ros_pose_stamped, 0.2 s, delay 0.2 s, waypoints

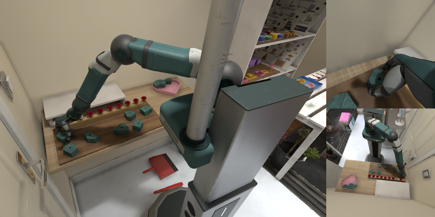R 434 584 44, -15 21 -97, 81 59 0, 35, tips 15 11 125, 15 79 126, 6 43 71. Base. Camera -331 417 734, 70 -36 -61, -41 -91 6
pose: {position: {x: 0.4340, y: 0.5844, z: 0.0444}, orientation: {x: -0.450, y: -0.884, z: -0.058, w: 0.117}}
gripper: {position: 0.0350}
thumb: {thumb_x: 0.0153, thumb_y: 0.0111, thumb_z: 0.1249}
index: {index_x: 0.0154, index_y: 0.0789, index_z: 0.1257}
middle: {middle_x: 0.0064, middle_y: 0.0433, middle_z: 0.0706}
base: {forward: 0.0000, left: 0.0000, turn_left: 0.000}

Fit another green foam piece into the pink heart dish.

pose: {position: {x: 0.4337, y: 0.5849, z: 0.0602}, orientation: {x: -0.415, y: -0.905, z: -0.040, w: 0.091}}
gripper: {position: 0.0319}
thumb: {thumb_x: 0.0153, thumb_y: 0.0133, thumb_z: 0.1249}
index: {index_x: 0.0155, index_y: 0.0770, index_z: 0.1256}
middle: {middle_x: 0.0063, middle_y: 0.0433, middle_z: 0.0705}
